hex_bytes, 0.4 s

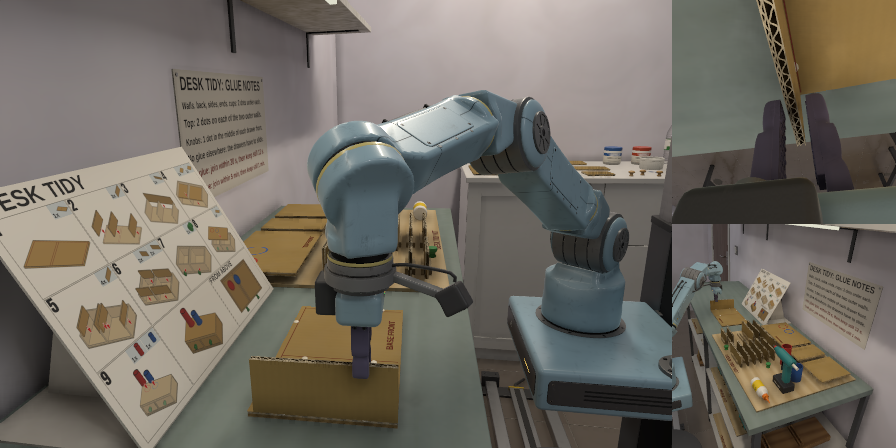R 19 266 434, 0 100 0, 15 0 99, 15. Base. Camera 1205, -1 26 96, 100 3 0

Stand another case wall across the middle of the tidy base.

827A446C780680662FCAA800800800
